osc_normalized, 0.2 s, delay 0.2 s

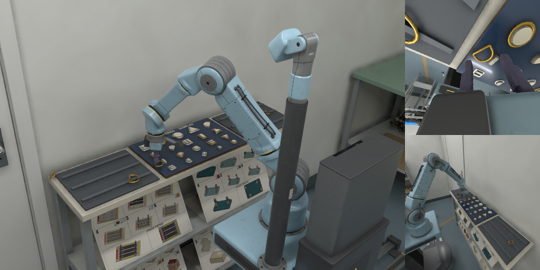R 531 196 891, 1 0 -100, 72 -70 0, 46. Base. Camera -662 1002 1847, 65 -56 -51, -64 -77 3

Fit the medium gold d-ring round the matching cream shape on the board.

[0.018, 0.008, 0.000, 0.001, 0.000, -0.232, -0.27, 0.000, 0.000, 0.000]
